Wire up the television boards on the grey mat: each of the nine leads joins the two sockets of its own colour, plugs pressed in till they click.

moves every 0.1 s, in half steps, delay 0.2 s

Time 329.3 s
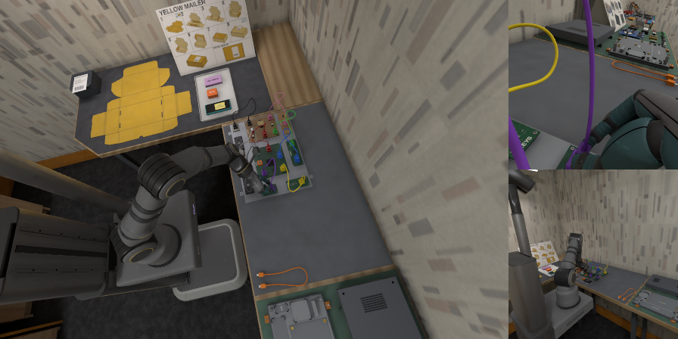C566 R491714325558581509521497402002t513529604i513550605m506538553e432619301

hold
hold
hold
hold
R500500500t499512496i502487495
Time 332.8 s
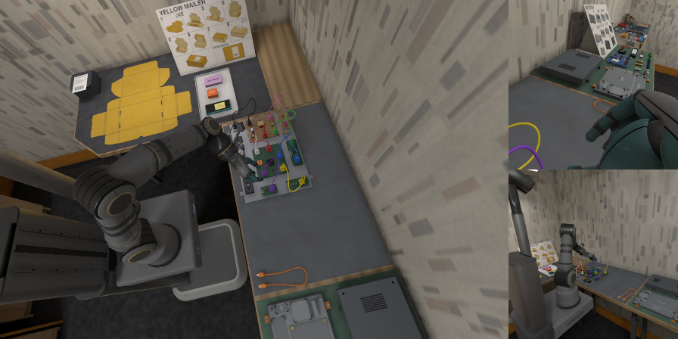C566 R484674324557581509521497402018t513518604i513561605m506536562e413601287

B473483500
B466479501
B468481501
B480488500
hold
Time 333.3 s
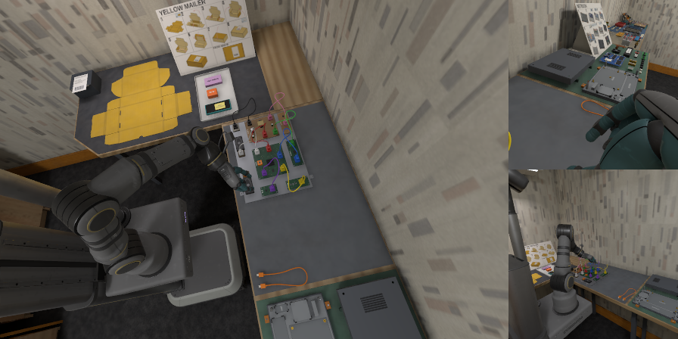C566 R474674314558581509521497402018t513518604i513561605m506536562e405601279

hold
hold
hold
hold
hold
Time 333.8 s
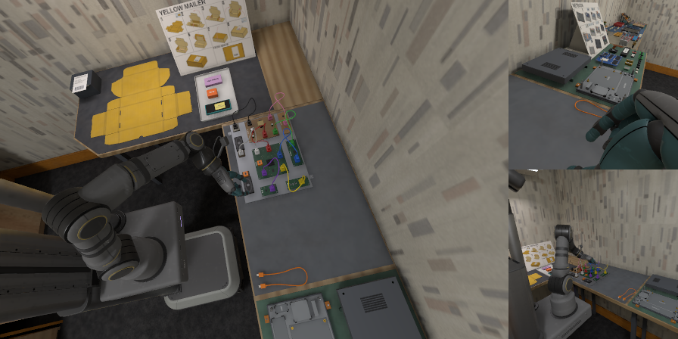C566 R472674312557581509521496402018t513518604i513561605m506536562e401601275

hold
R502496492500500502500
R504490482500500506500
R509486462498500514500
R515484440496502522500
R520486412495502532500
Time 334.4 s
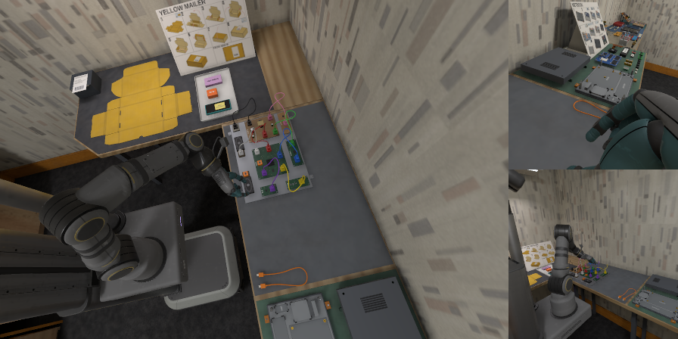C566 R472674311556582509521497402018t513518604i513561605m506536562e401601274

R524488390493502540500
R529492375493502546500
R529494369493502548500
R531496367493504548500
R531498367493502548500
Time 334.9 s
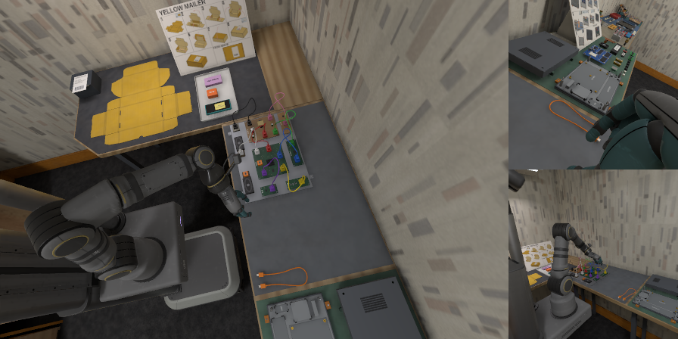C566 R475672292535593505520498402018t513518604i513561605m506536562e397599268

R531498365491502550500
R531500365491502550500
R529504367491502550500
R529512373493504548500
R526530389493502548500
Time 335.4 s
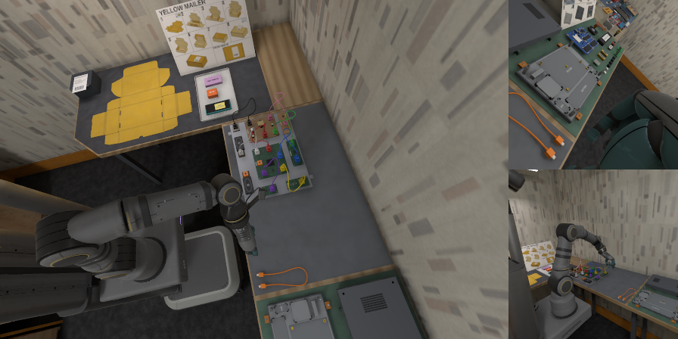C566 R480672266502600500519499402018t513518604i513561605m506536562e402599264

R522552404493502548500
R520580426491502548500
R515602444491502548500
R513620458491502548500
R513628464491504548500
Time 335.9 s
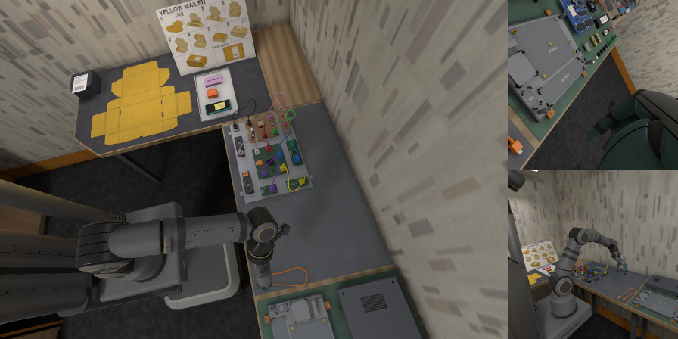C566 R484680246469595495517500401018t513518604i513561605m506536562e416606261

R511628470493502544500
R509622474493502538500
R504606480495502530500
R502586484496502522500
R502560490498500512500
